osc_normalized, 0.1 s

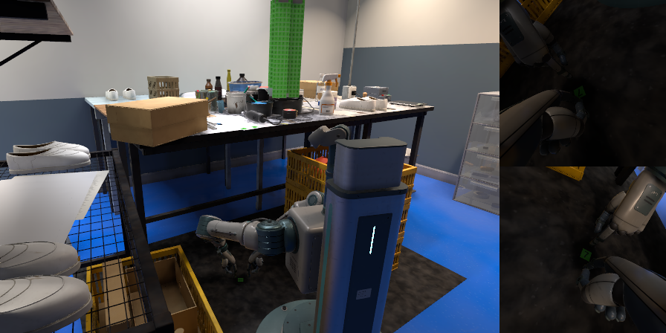R 500 108 49, -17 -35 -92, 41 82 -39, 0, tips 33 78 95, 29 110 115, 6 29 74, -8 26 69, -19 29 64. L 540 296 44, -1 39 -92, -2 92 39, 0, tips 33 -78 94, 29 -110 115, 5 -29 74, -8 -26 69, -19 -28 64. Camera -800 504 1083, 92 -23 -32, -24 -97 1

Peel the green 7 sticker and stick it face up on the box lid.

[0.000, 0.000, 0.000, 0.000, 0.000, 0.000, 1.00, 0.000, 0.000, 0.000, 0.000, 0.000, 0.000, 0.000, 0.000, 0.000, 0.000, 0.000, 0.000, 0.000, 0.000, 0.000, 0.000, 0.000, 0.000, 0.000, 0.000, 0.000, 1.00, 0.000, 0.000, 0.000, 0.000, 0.000, 0.000, 0.000, 0.000, 0.000, 0.000, 0.000, 0.000, 0.000, 0.000, 0.000]
